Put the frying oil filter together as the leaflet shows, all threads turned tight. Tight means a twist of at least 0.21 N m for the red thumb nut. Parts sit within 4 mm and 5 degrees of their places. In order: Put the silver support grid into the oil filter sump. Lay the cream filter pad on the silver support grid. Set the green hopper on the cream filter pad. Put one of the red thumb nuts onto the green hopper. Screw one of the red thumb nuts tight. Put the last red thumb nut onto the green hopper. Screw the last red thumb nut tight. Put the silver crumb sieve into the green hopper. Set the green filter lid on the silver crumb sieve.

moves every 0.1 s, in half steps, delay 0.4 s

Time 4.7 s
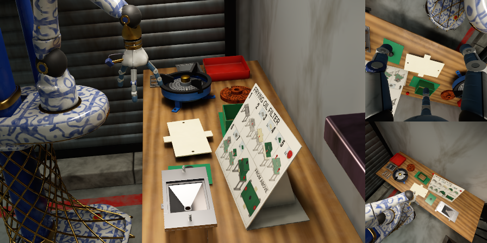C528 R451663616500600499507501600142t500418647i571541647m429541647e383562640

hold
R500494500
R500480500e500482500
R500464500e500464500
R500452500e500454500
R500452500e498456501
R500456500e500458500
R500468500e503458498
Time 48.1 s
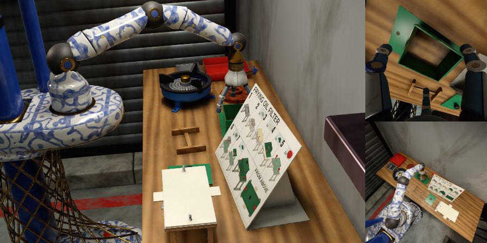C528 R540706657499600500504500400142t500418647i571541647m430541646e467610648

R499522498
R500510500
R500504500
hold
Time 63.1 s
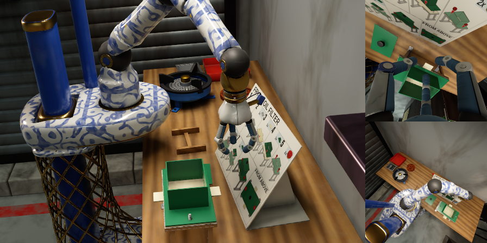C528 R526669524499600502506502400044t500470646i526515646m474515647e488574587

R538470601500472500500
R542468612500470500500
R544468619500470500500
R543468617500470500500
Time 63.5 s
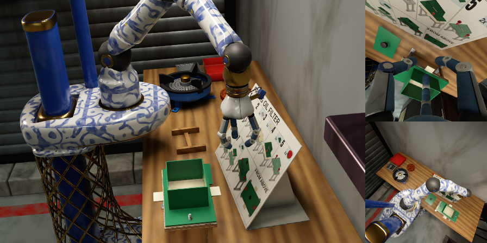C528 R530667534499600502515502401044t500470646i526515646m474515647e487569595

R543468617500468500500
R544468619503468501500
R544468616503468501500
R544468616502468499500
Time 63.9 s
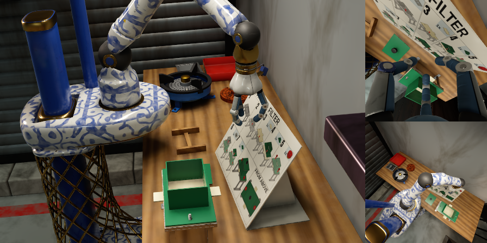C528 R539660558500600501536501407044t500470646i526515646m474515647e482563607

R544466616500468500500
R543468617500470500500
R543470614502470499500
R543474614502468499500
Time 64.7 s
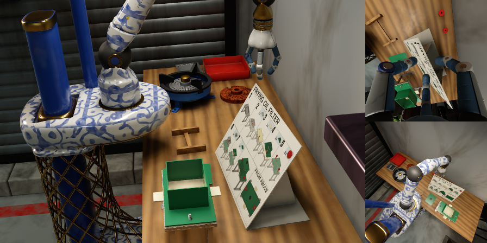C528 R558647607500600500574501433044t500470646i526515646m474515647e481562622

R534576538500468500500
R534596522502468499500
R533612508501470497500
R530620503501470497500
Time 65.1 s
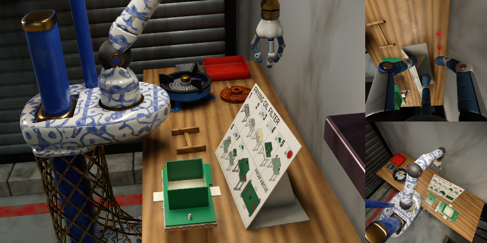C528 R565648624500600500586501449044t500470646i526515646m474515647e487566626

R531626500501470497500
R531624500501470497500
R528618500501470497500
R526604501501474497500
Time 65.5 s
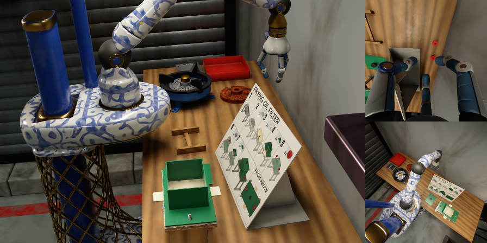C528 R573671630499600500596501473044t500470646i526515646m474515647e500579628

R522586501501478497500
R518568499501484497500
R512546497499488498500
R506528499
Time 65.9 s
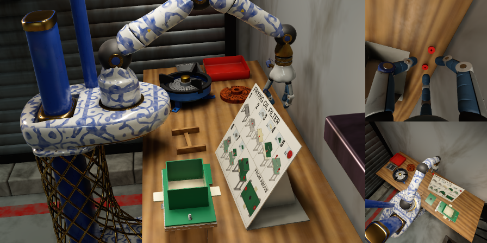C528 R580697630499600500600501495044t500470646i526515646m474515647e510595628

R503512501502496499500
hold
hold
hold
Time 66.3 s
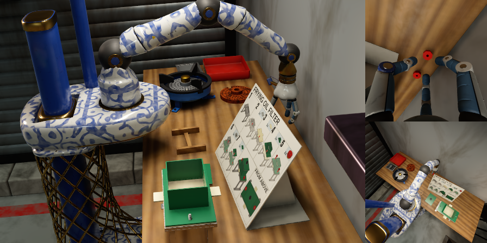C528 R583709630500600500600500506044t500470646i526515646m474515647e514603627

hold
R499500498
hold
R500500500
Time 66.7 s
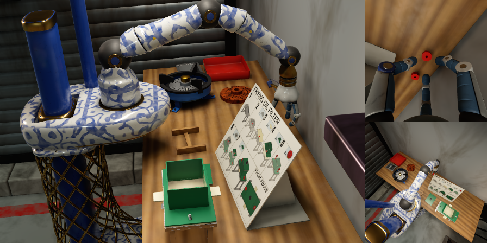C528 R583711630500600500600500508044t500470646i526515646m474515647e514604627

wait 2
R502508499498494501500
R502518499498488501500
R503526501499484498500
R503532498499480498500
R503532498500482500500
R502530499500490500500
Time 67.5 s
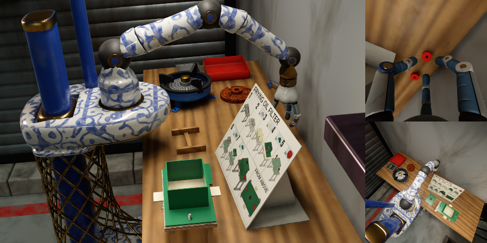C528 R583712630500600500599501511044t500470646i526515646m474515647e515605627

R500532500500496500500
R500534500
R500530500
R499524498
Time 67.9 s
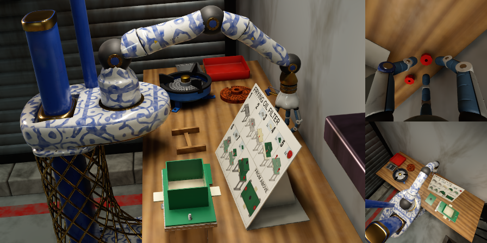C528 R584719630500600499597501524044t500470646i526515646m474515647e517611626

hold
R500504500
R500500500
Rt500505500i496498500m504497500
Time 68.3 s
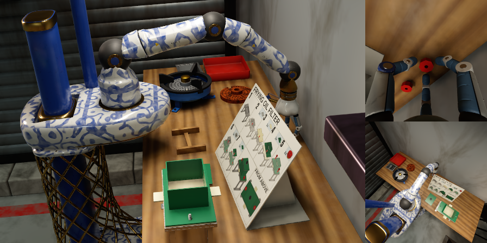C528 R584726630499600499597501524044t500470646i526515646m474515647e518616626

Rt500510500i491495500
Rt500505500m505497500
Rt500505500i496498500m505498500
Rt500500501i501500500m505498500
Rt500505498i495497498m505497498
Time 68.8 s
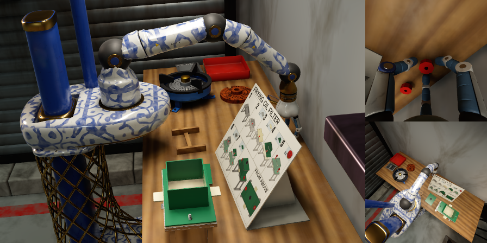C528 R584726630500600499597501524037t500475646i523513646m476513647e518617626

Rt500510496i487492494m511493494
Rt500509496i488493495m509495495
Rt500509496i488492494m509495495
Rt500510496i487492494m510495495
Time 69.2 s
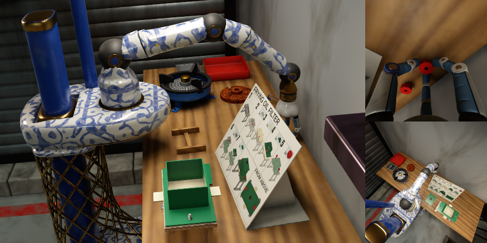C528 R584726630500600499597500524029t500478647i520512647m481511647e518616626

Ri487491493m511495495
hold
hold
R497482499
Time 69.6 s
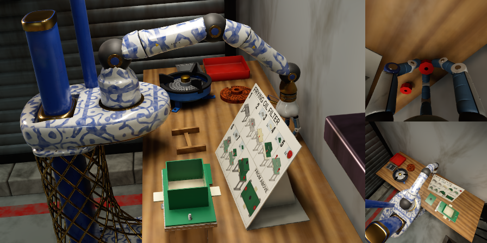C528 R584726630500600499597501524025t500479646i518511646m483510645e518616626

R496460500
R493430500t500511495i486491492
R488410500i485491492m512495494
R486396499500498500500t500512495i484490492m513494494
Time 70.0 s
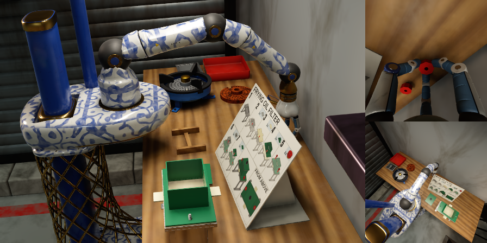C528 R584725630500600499597501524025t500479646i518511646m483510645e518615626

R486388499t500513493i482489490m515493492
R488388500t500514494i482488490
R487388498t500513494
R485392498499502503500t500514494i481487489m516492492
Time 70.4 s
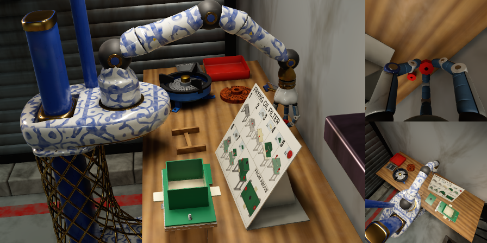C528 R582710630500600499597500524025t500480646i518511646m483510645e515605626

R481396495e461444505
R474404492500506500500
R468412489500510500500
R459422483501512502500
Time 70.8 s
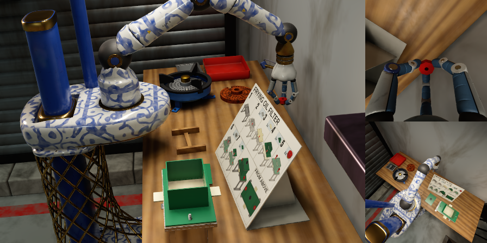C528 R579684630500600499597500524024t500480646i518511646m483510645e505586625

R453430477499516503500
R443440471499522503500m515493493
R433448466500526500500
R421458459500530500500t500513494i482488490m515494493
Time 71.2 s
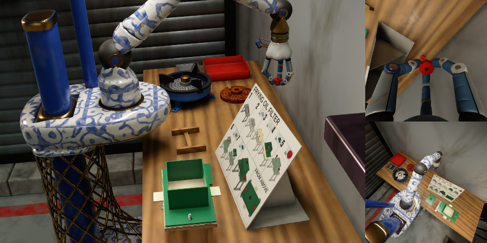C528 R574667628501600500598499519024t500480646i518511646m483510645e498577625

R410466452498536501500
R402480447499540503500
R394490440499544503500
R389496436499548503500
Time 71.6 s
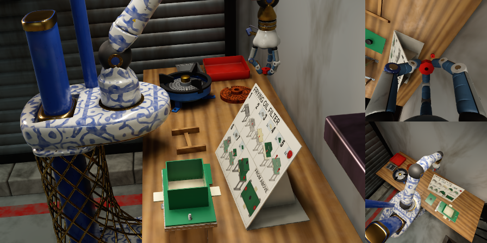C528 R560655621501600500600499503024t500480646i518511646m483510645e486565623

R388500434499548503500
R395506430499548503500
R402512423498548501500
R413518415498548501500
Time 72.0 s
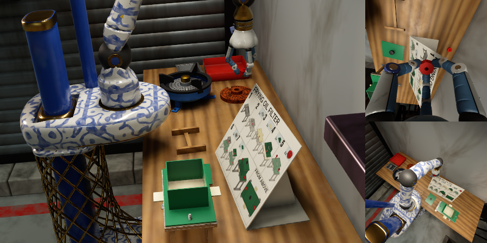C528 R536651608501600500595499468025t500480646i518511646m483510645e463553618

R423524407501548502500
R435530399501548502500
R441536395498548501500
R447540389498548501500
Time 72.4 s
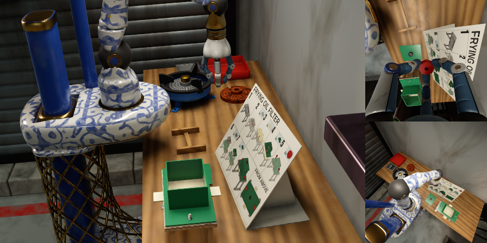C528 R517653594501600500581499441025t500480646i518511646m483510645e450549615

R451544385498548501500
R453544384498548501500m514494494
R453544384498548501500
R455540391498544501500
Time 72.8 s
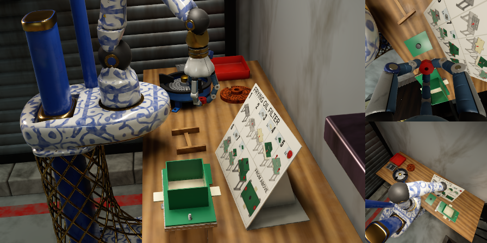C528 R503659573501600500556500417025t500480646i518511646m483510645e448549612

R462538406498538501500
R474542434497526499500
R484544463497516499500
R493536485
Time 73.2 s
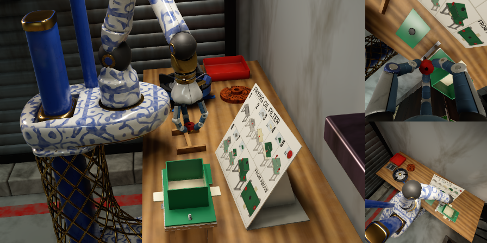C528 R492669547501600501521501402025t500480646i518511646m483510645e462554602

R499526494t500512494i483489490m513495494
R502514499
hold
Ri482488489
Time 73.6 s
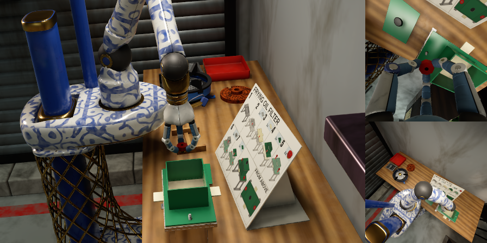C528 R488678538501600500507500400025t500480646i518511646m483510646e469559594

Rt500513494i481488489m514494493
hold
hold
hold
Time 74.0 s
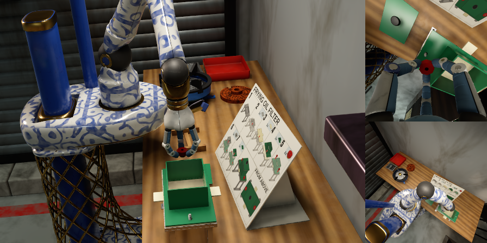C528 R488680538501600500507500400025t500480645i518511646m483511646e470559593

R499514503
R500528504
R500536504
R499536503
R500526500
R500518500
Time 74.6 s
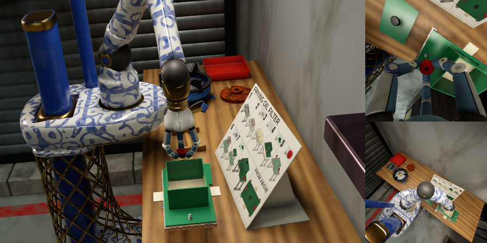C528 R488682538501600500507499400025t500480645i518511646m483511645e472560592

R501512502
R498512501
R500512500
R500510500
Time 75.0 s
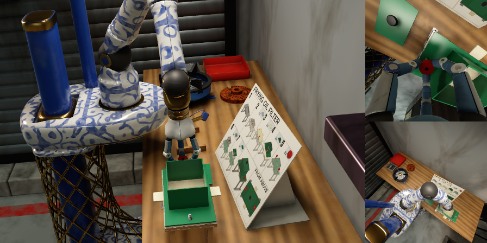C528 R488688538501600500507499400025t500480645i518511646m483511645e474563589

hold
hold
hold
R500502500
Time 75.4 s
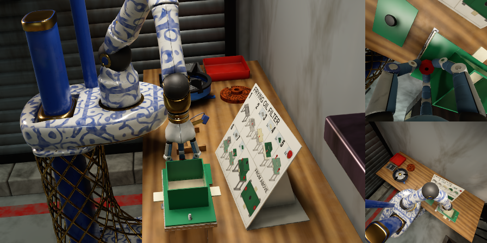C528 R488691538501600500507500400025t500480645i518511646m483511645e475564587

R500504500
hold
hold
hold
Rt500507497i490493495m508497497
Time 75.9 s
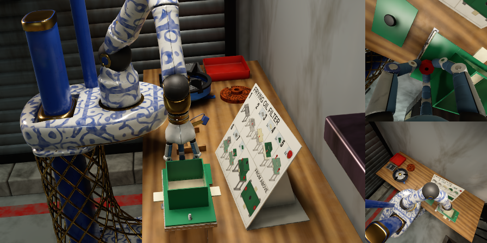C528 R488692538501600500507499400025t500480645i518511646m483511645e476564587

Rt500499500i499500500m501500500
Ri501500500m499500500
R500500500t500499500i501501500m499501500
Rt500498500i501501500m498501500
Rt500498500i502501500m498502500
Rt500496500i503502500m497502500
Rt500498500
Rt500497500i502501500m497501500
hold
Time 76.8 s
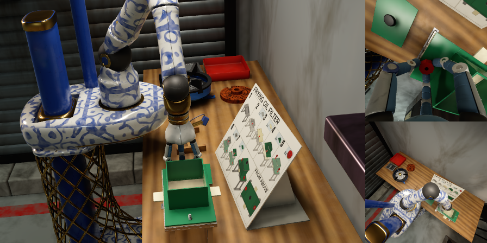C528 R488692538501600499507499400031t500477646i521513646m481512646e476564587

Ri501500500m498501500
Rt500499500
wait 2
R500482500
R500458500t500496500i503502500m496502500
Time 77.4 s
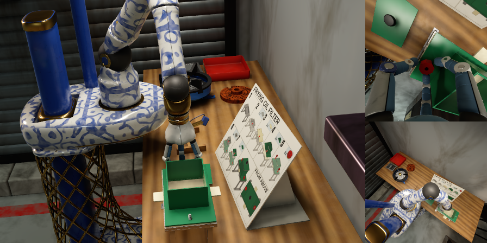C528 R488692538501600500507499400039t500473646i524514646m477514646e476565587

R504430500500494500500t500490500i508504500m492504500
R512408504501486497500t500488500i510506500m489506500
R531394512499464494500
R551390518497440490500
R562392521496426489500i502501500
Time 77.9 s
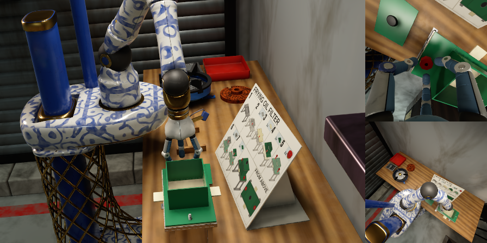C528 R488686539501600500508499400042t500471646i525515646m475515646e474563589

R561402519496424489500
R556432515493426488500
R550470509492426486500
R542512500492426486500
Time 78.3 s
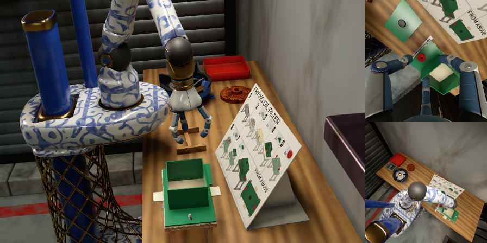C528 R498661542508600499545495411064t500460646i534520647m465520646e459553601

R537548492490428487500
R528578488489432486500
R522594487487436487500
R515588486488448488500
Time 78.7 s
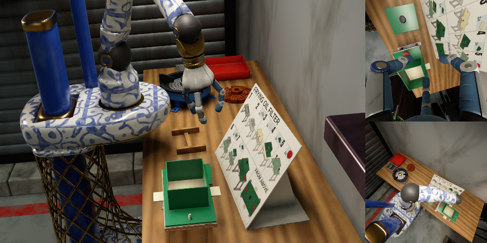C528 R509653544517599500584486448064t500460646i534520647m465520646e457552602

R512574488492460491500
R506552491494472494500
R503532493495482496500
R502514499
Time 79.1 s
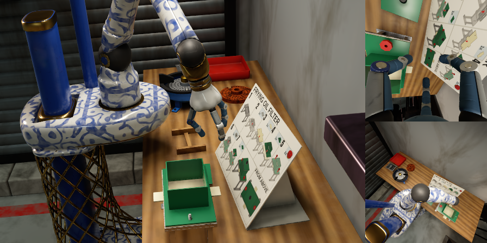C528 R514671541524597501597476491064t500460646i534520647m465520646e465557592

hold
hold
hold
Rt500498501i502501501m498501501
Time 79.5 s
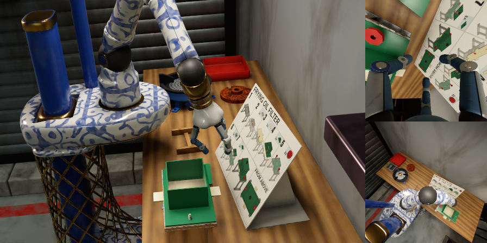C528 R515679540527596502596473507064t500460646i534520647m465520646e467560586

Rt500488504i511506503m490506503
Rt500477504i524514503m477513503
Rt500465500i531518500m469518500
Rt500470497i527515497m473515497
Rm484509497
Rt500492498
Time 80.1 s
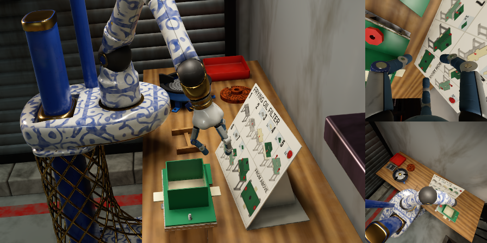C528 R515679540527596502596473506070t500457647i537521648m463522647e467560586

hold
hold
R500512500
R501524502499498498500
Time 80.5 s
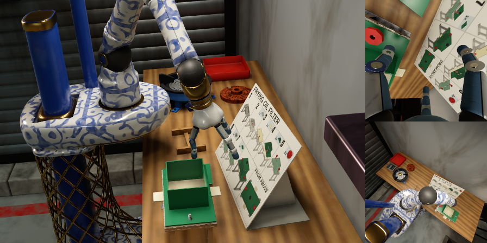C528 R515679540527596502596473506142t500420647i570540647m430540647e467560586

R502532499
R496528493
R478518478
R457508468
